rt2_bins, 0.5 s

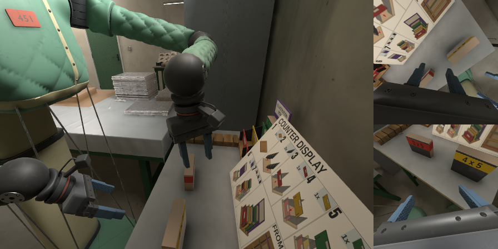R 415 -207 107, 54 45 -71, 72 -68 12, 110. L 641 -137 226, 12 0 -99, -82 -56 -10, 52. Base. Camera 696 -494 500, -20 88 -44, 98 20 -4

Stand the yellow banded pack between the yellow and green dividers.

0 128 128 128 128 128 128 0 105 89 101 136 130 58 133 128 128 128
